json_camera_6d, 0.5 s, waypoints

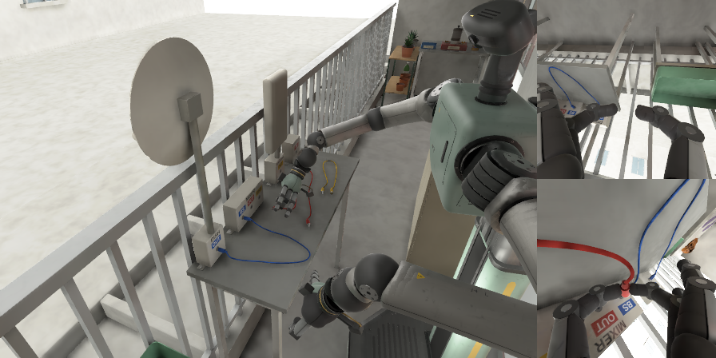R 33 116 1284, -50 85 -13, 21 -3 -98, 8, tips 0 -15 129, 23 78 145, 0 10 130, -23 77 145. L 75 317 785, -32 51 79, -54 59 -60, 22, tips 0 21 129, 23 -101 131, 0 -19 131, -23 -103 129. Base. Camera 866, -3 -84 -55
{"right": {"position": [0.033, 0.116, 1.284], "rotation": [0.838, 0.519, 0.168, 0.212, -0.026, -0.977], "gripper": 0.008, "thumb": [0.000, -0.015, 0.129], "index": [0.023, 0.078, 0.145], "middle": [0.000, 0.010, 0.130], "ring": [-0.023, 0.077, 0.145]}, "left": {"position": [0.075, 0.317, 0.785], "rotation": [0.774, 0.627, -0.089, -0.544, 0.586, -0.601], "gripper": 0.022, "thumb": [0.000, 0.021, 0.129], "index": [0.023, -0.101, 0.131], "middle": [0.000, -0.019, 0.131], "ring": [-0.023, -0.103, 0.129]}, "base": [0.000, 0.000, 0.000]}

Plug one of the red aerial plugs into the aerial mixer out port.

{"right": {"position": [0.004, 0.131, 1.297], "rotation": [0.717, 0.640, -0.276, -0.218, -0.171, -0.961], "gripper": 0.000, "thumb": [0.000, 0.001, 0.117], "index": [0.023, 0.077, 0.145], "middle": [0.000, -0.014, 0.112], "ring": [-0.023, 0.077, 0.145]}, "left": {"position": [0.075, 0.317, 0.785], "rotation": [0.774, 0.627, -0.089, -0.544, 0.586, -0.601], "gripper": 0.022, "thumb": [0.000, 0.021, 0.129], "index": [0.023, -0.103, 0.129], "middle": [0.000, -0.019, 0.131], "ring": [-0.023, -0.102, 0.130]}, "base": [0.000, 0.000, 0.000]}
